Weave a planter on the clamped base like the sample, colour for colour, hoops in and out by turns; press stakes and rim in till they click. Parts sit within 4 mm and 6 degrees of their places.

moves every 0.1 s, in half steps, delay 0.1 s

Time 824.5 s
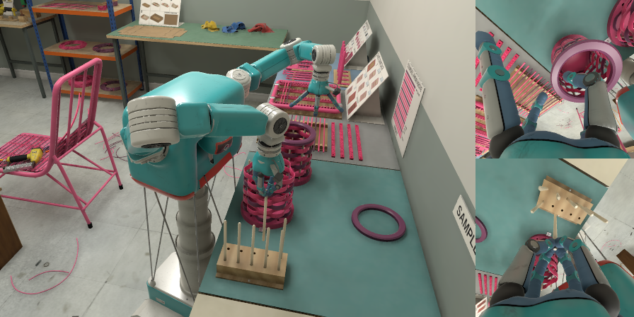C532 R519642449501600500417500556001t500493623i507500623m500508623r493500623e458573413 L576644570500600500479500402039t500526623i595500610m500474623r405500609e561607638

R464436580
R469438584
R472440586
R475444589e508458555
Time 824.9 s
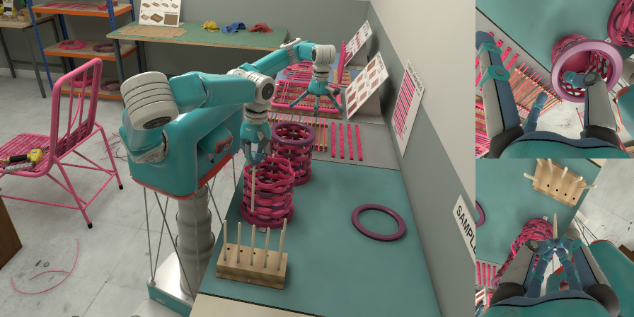C532 R512629467500600500417500556001t500493623i507500623m500508623r493500623e458564421 L576644570500600500479500402039t500526623i595500610m500474623r405500609e561607638

R481448591
R488450594
R495458595
R500474592
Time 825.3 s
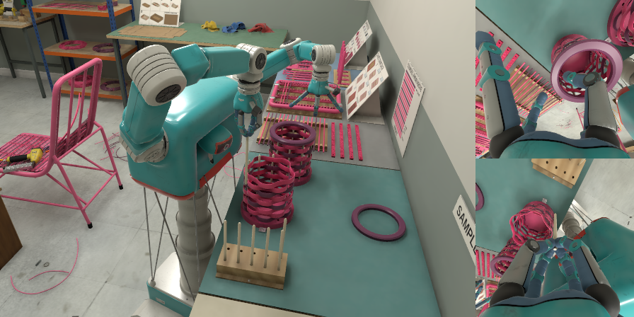C532 R509618487500600500417500556001t500493623i507500623m500508623r493500623e462556435 L576644570500600500479500402039t500526623i595500610m500474623r405500609e561607638

R504490581
R505506553
R503516525
R501512507
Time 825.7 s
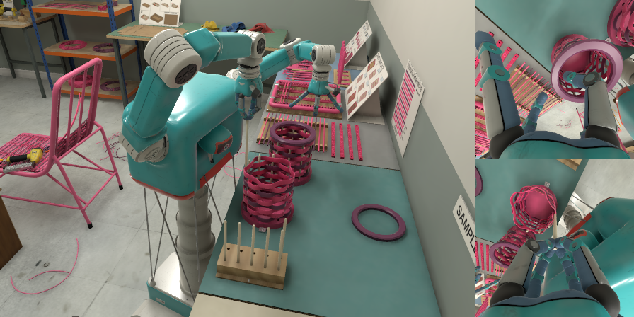C532 R510618502500600500417500556001t500493623i507500623m500508623r493500623e467555444 L577644570500600500479500402039t500526623i595500610m500474623r405500609e561607638

hold
hold
hold
R498500499
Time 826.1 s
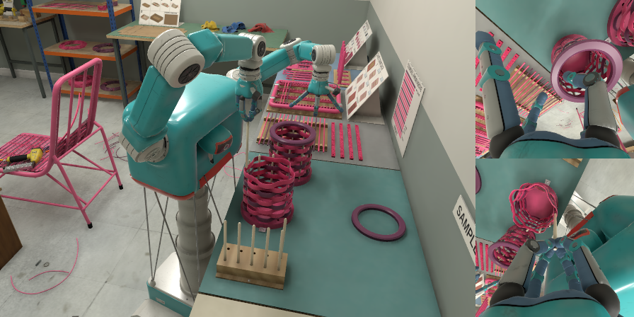C532 R510618502500600500417500556001t500493623i507500623m500508623r493500623e468555444 L576644570500600500479500402039t500526623i595500610m500474623r405500609e561607638

R500504500
R499504502502500501500
R499504502
hold
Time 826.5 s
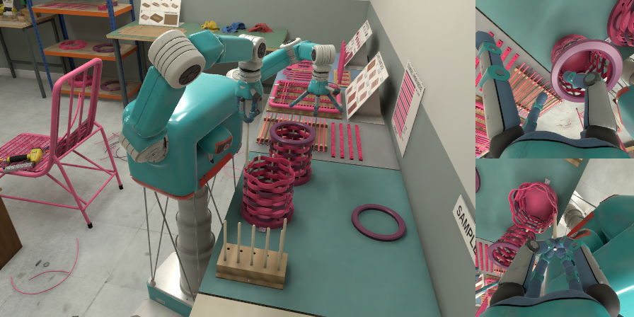C532 R510620502500600501417499556001t500493623i507500623m500508623r493500623e468555444 L577644570500600500479500402039t500526623i595500610m500474623r405500609e561607638

R497498501501500498500
R497498501
hold
hold
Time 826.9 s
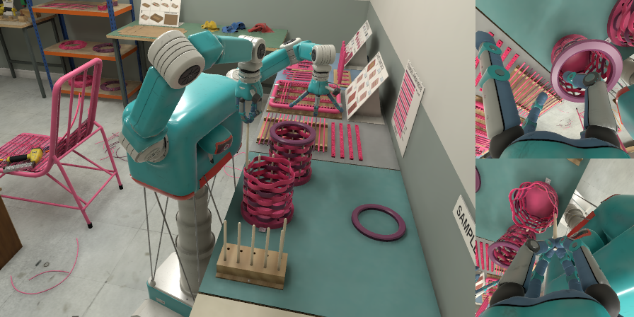C532 R510620502501600501417500556001t500493623i507500623m500508623r493500623e468555443 L576644570500600500479500402039t500526623i595500610m500474623r405500609e561607638

R500500500
R500504500
R499508502501500498500
R497512501t500520485r530501474
R496516500
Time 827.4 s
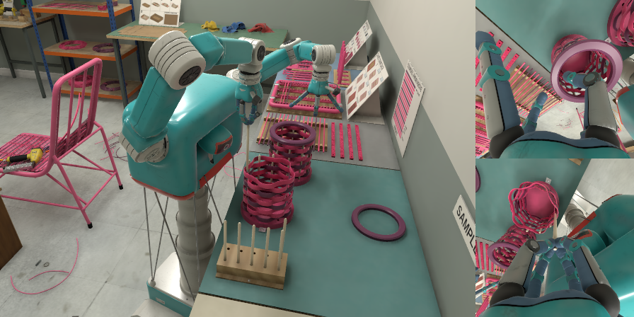C532 R510622502501600502417500556001t500493623i507500623m500508623r493500623e468555443 L576644570500600500479500402039t500526623i595500610m500474623r405500609e561607638

R494520500
R496522500e500500504
R497524501
R500530500
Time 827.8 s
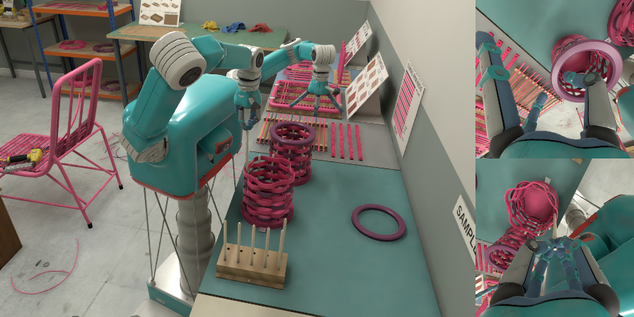C532 R510627502501600502417500556001t500493623i507500623m500508623r493500623e469556444 L576644570500600500479500402039t500526623i595500610m500474623r405500609e561607638

R503540499
R500550500
R499556502
R497560501
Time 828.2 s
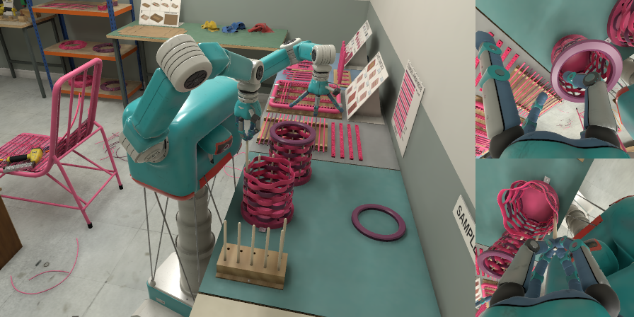C532 R510638502501600502417500556001t500493623i507500623m500508623r493500623e473558444 L577644570500600500479500402039t500526623i595500610m500474623r405500609e561607638

R498564499
R498564499
R500560500
R498552499
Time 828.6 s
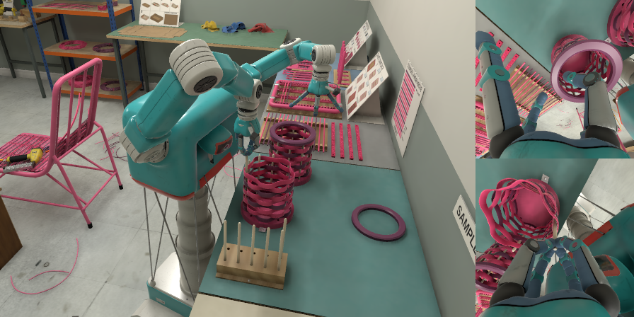C532 R510652502501600502417500556001t500493623i507500623m500508623r493500623e479561447 L577644570500600500479500402039t500526623i595500610m500474623r405500609e561607638

R497542501
R497522501
hold
hold
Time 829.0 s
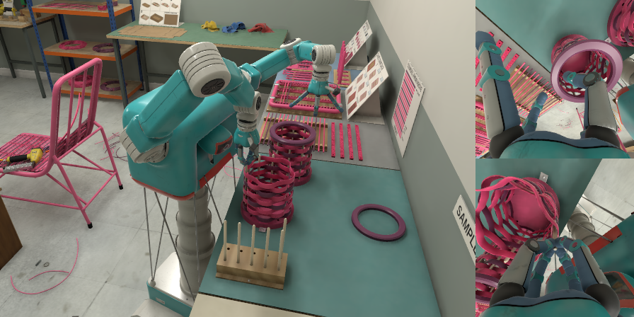C532 R510658502501600502417500556001t500493623i507500623m500508623r493500623e482562449 L576644570500600500479500402039t500526623i595500610m500474623r405500609e561607638

hold
R500498500
R500500500
R500506500499500502500
R500510500
R500514500
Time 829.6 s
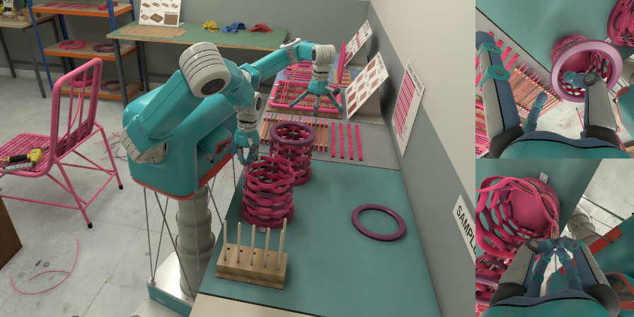C532 R510660502501600501417500556001t500493623i507500623m500508623r493500623e483563449 L576644570500600500479500402039t500526623i595500610m500474623r405500609e561607638

R498516499
R497516501
R497512501
hold
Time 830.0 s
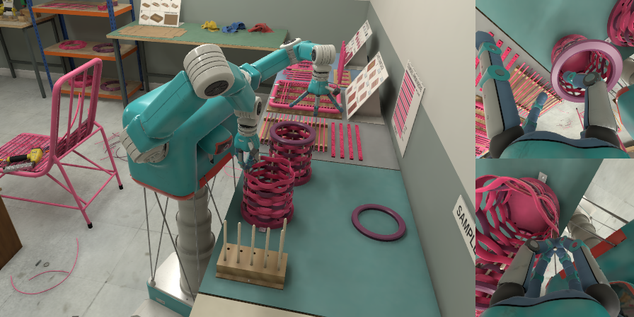C532 R510663502501600501417500556001t500493623i507500623m500508623r493500623e485564451 L576644570500600500479500402039t500526623i595500610m500474623r405500609e561607638

hold
hold
Rt500510494i483501490m500483490r517501489
Rt500499500i499500500m500499500r501500500
R500498500t500499500i501500500m500501500r499500500
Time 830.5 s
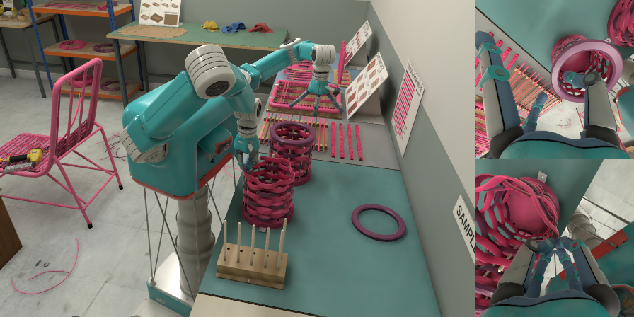C532 R510664502501600501417500556003t500492623i508500624m500509624r492500623e485564451 L577644570500600500479500402039t500526623i595500610m500474623r405500609e561607638

Rt500498500i502500500m500503500r498500500
Rt500497499i503500499m500503499r497500499
Rt500497499i504500499m500503499r497500499
hold
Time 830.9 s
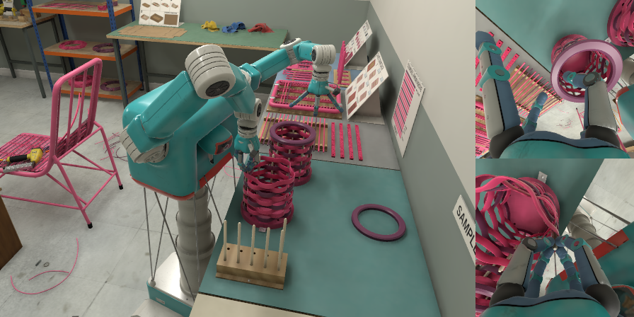C532 R510664501501600501417500556009t500489623i511500623m500512623r489500623e485564451 L577644570500600500479500402039t500526623i595500610m500474623r405500609e561607638

Rt500498500m500502500r497500500
R499494502t500504500i496500500m500496500r504500500
R499488502497500501500t500504500i496500500
R499486502497500503500t500504501i496500500
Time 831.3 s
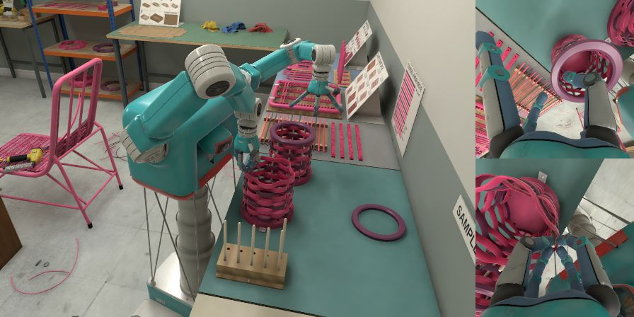C532 R510663501500600501417500556007t500490623i511500623m500511623r490500623e485564451 L577644570500600500479500402039t500526623i595500610m500474623r405500609e561607638

R499492502t500504501i495500500m500495500r505500500
R500500500t500504500i495500500m500495500r505500500
R500504500t500505500i495500500m500495500r506500500
R500508500t500503499i497500499m500497499r504500499
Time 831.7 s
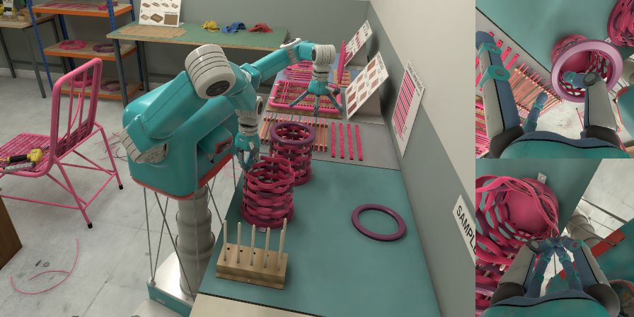C532 R510663502499600500417499556001t500493624i508500624m500508624r493500624e485564451 L577644570500600500479500402039t500526623i595500610m500474623r405500609e561607638

R497514501t500507496i489500494m500490494r510500494
R498518499m500490494
R498520499i491500495
R496518499
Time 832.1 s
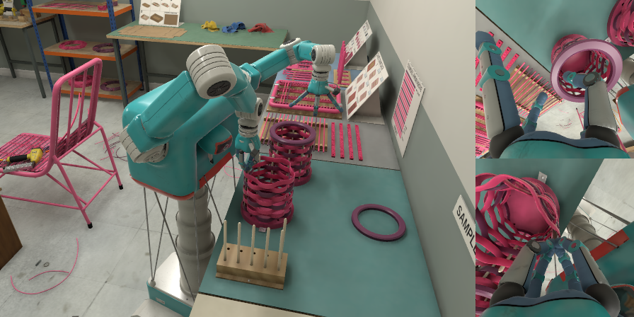C532 R510664502500600500417500556000t500494623i507500623m500507623r494500623e486565452 L576644570500600500479500402039t500526623i595500610m500474623r405500609e561607638

R497518497
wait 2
R496504499t500505498i493500497m500493497r507500497
R498490495t500502499i498500499m500498499r502500499
R508470475t500499500i501500500m500501500r499500500
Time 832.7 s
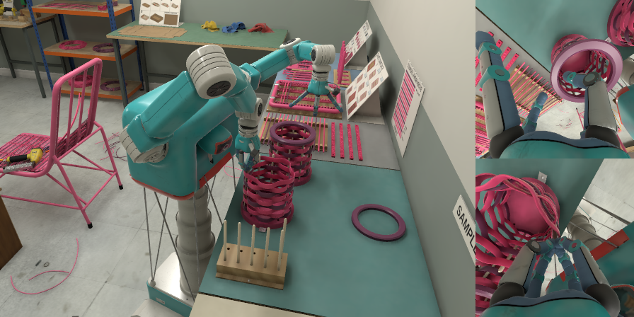C532 R510664502499600500417500556000t500494623i507500623m500507623r494500623e485564451 L576644570500600500479500402039t500526623i595500610m500474623r405500609e561608638

R517454451t500497500i503500500m500502500r498500500
R528456425501500498500t500492500i508500500m500507500r493500500
R534468408t500491500i508500500m500508500r492500500e464506428
R538480399t500493500e467514431
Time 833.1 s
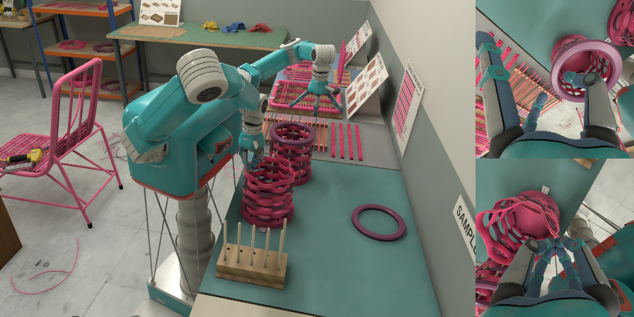C532 R515656489500600500417500556007t500490623i511500623m500510623r490500623e478565437 L576644570500600500479500402039t500526623i595500610m500474623r405500609e561607638

R539486397
R539492397r498500500
R539494397
R539498397
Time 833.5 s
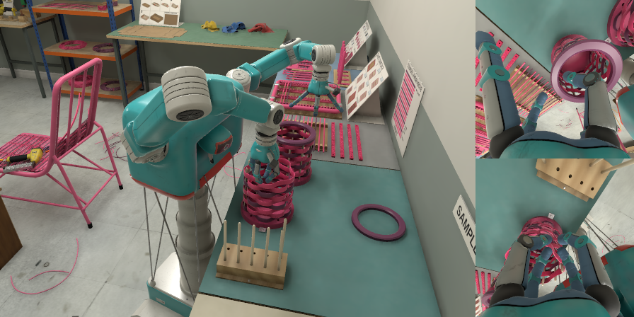C532 R523654466499600501417499556018t500484623i515500623m500515623r485500623e472571423 L576644570500600500479500402039t500526623i595500610m500474623r405500609e561607638

R540502400
R537508407
R531512417
R520516444
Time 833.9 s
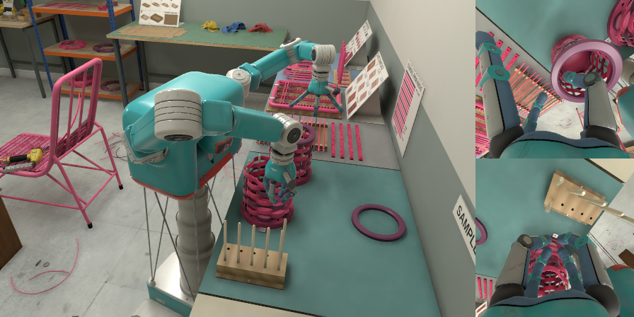C532 R532656443499600501417499556018t500484623i516500623m500516623r485500623e470577415 L577644570500600500479500402039t500526623i595500610m500474623r405500609e561607638

R510518470
R504510489
hold
hold
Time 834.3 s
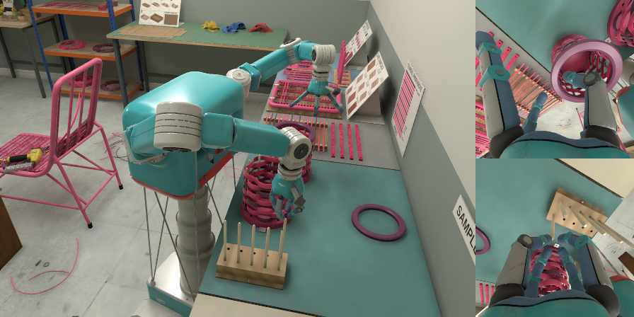C532 R534659439499600500417499556018t500484623i516500623m500516623r485500623e471580414 L577644570500600500479500402039t500526623i595500610m500474623r405500609e561607638

hold
hold
R501506503
R503518503
R504526501e511506504
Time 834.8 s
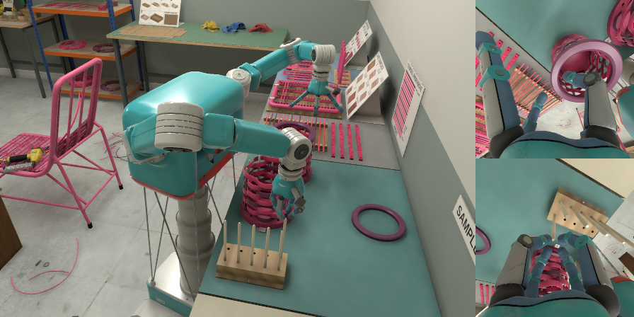C532 R535661439499600500417499556018t500484623i516500623m500516623r485500623e472580414 L576644570500600500479500402039t500526623i595500610m500474623r405500609e561607638

R502528501t500504500i495500500m500495500r505500500
R500518500t500505500
R497510501t500505500i494500500m500494500r506500500
Rt500505500i494500500m500494500r506500500
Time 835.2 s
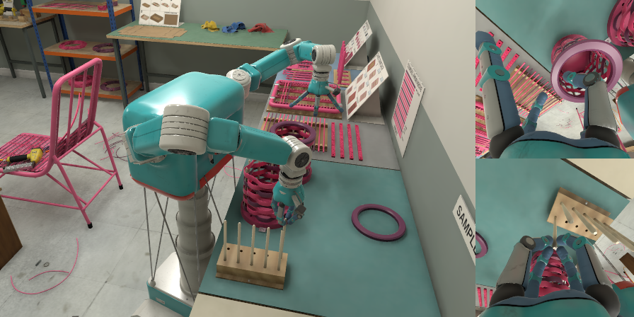C532 R535665439499600500417499556009t500489623i512500624m500512624r489500624e474582414 L577644570500600500479500402039t500526623i595500610m500474623r405500609e561608638

R499500502t500505500i494500500m500494500r506500500
Rt500505500i494500500m500494500r506500500
Rt500505497i491500495m500491495r509500495
Rt500513491i480500486m500480486r520500486
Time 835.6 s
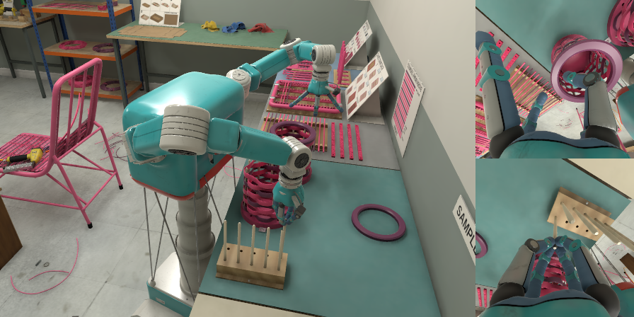C532 R535665439500600500417500556004t500491624i509500625m500509625r491500625e474582414 L576644570500600500479500402039t500526623i595500610m500474623r405500609e561607638

Rt500520485i471500475m500470475r530500475
Rt500521484i470500474m500470474r530500474
Rt500520485i471500475m500471475
Ri471500476m500471476
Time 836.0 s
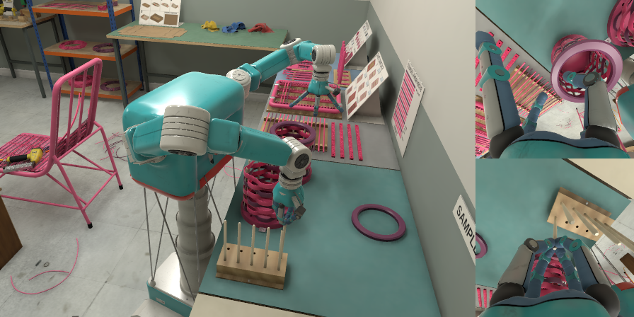C532 R535666439499600500417499556001t500493622i508500623m500507623r493500623e474582414 L577644570500600500479500402039t500526623i595500610m500474623r405500609e561608638

Rr529500476
R498494499
R498484499
R499470502
R499450502
R495434502
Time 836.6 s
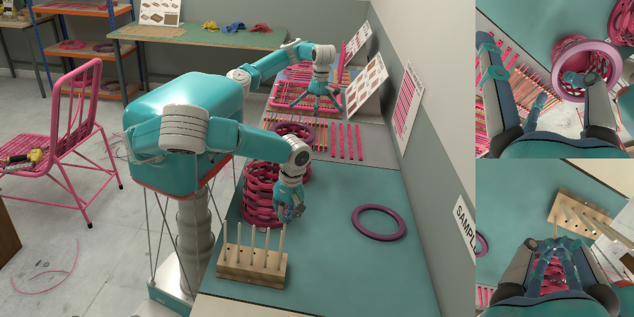C532 R535662439499600500417500556001t500493622i507500623m500507623r493500623e472580415 L577644570500600500479500402039t500526623i595500610m500474623r405500609e561608638

R481424514
R468420531
R456424547
R448428561e462456519
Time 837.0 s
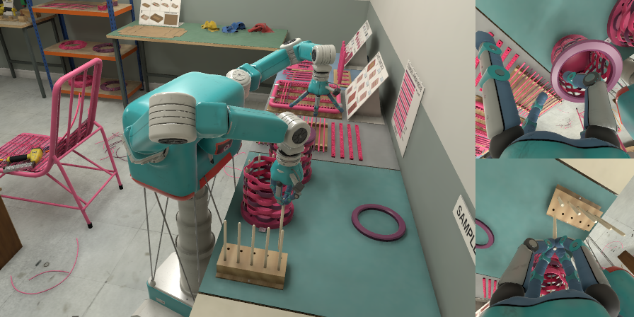C532 R531645443500600500417500556001t500493622i507500623m500507623r493500623e465573416 L577644570500600500479500402039t500526623i595500610m500474623r405500609e561608638

R449432570
R453436576
R459440583500500500500
R465442587
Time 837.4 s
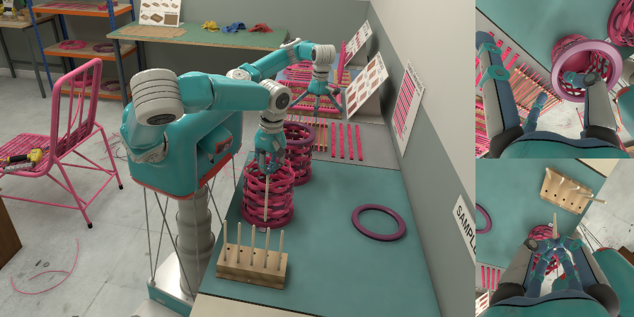C532 R520631459500600500417500556001t500493622i507500623m500507623r493500623e459564423 L576644570500600500479500402039t500526623i595500610m500474623r405500609e561607638

R473446590
R478448593e506464556
R486456589
R493468583
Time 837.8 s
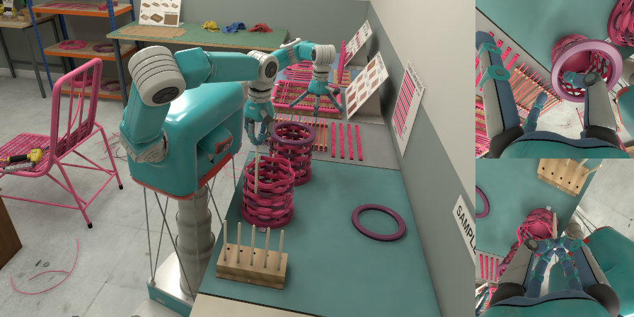C532 R515620479500600500417500556001t500493622i507500623m500507623r493500623e460556434 L577644570500600500479500402039t500526623i595500610m500474623r405500609e561607638

R497486561
R501500535
R500504515
hold
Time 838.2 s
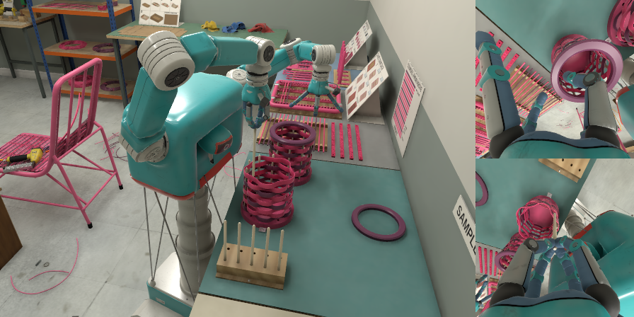C532 R515618490500600500417500556001t500493622i507500623m500507623r493500623e464555440 L577644570500600500479500402039t500526623i595500610m500474623r405500609e561607638

hold
hold
R500502500
R499504502502500501500
R499506502504500501500
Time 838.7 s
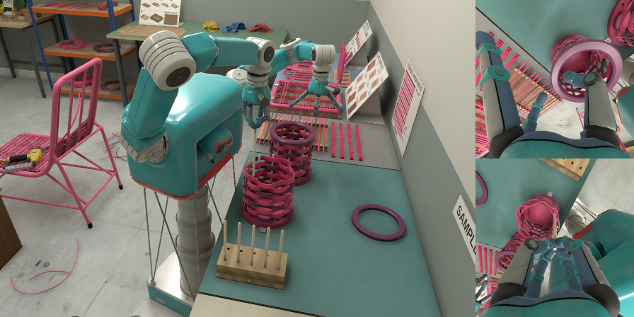C532 R515619490500600500417500556001t500493622i507500623m500507623r493500623e464555440 L576644570500600500479500402039t500526623i595500610m500474623r405500609e561607638

R497504501
R497502501
hold
hold
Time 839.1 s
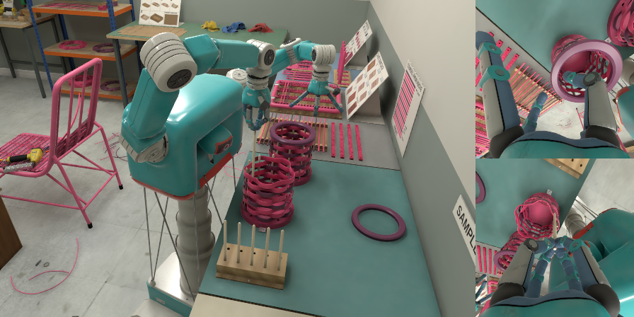C532 R515620491499600502417499556001t500493622i507500623m500507623r493500623e464555439 L576644570500600500479500402039t500526623i595500610m500474623r405500609e561607638

hold
R498500499
R498504499
R498508499
R498512499
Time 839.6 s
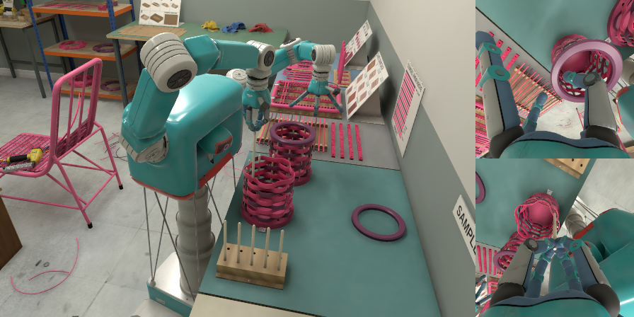C532 R515621490500600502417499556001t500493622i507500623m500507623r493500623e464555439 L576644570500600500479500402039t500526623i595500610m500474623r405500609e561607638

R500516500
R501520503
R501522503
R499524502
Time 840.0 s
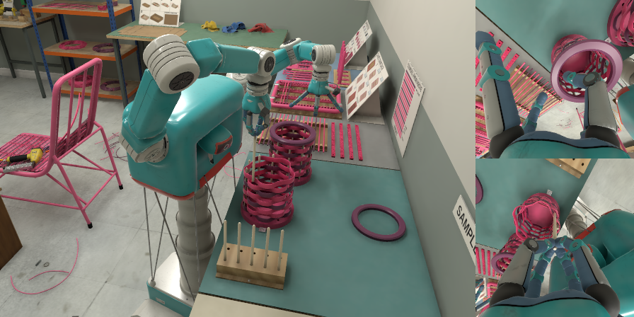C532 R515626490499600502417498556001t500493622i507500623m500507623r493500623e466556439 L577644570500600500479500402039t500526623i595500610m500474623r405500609e561607638

R497530501
R498538499
R498550499e514506503
R498556499e517508505
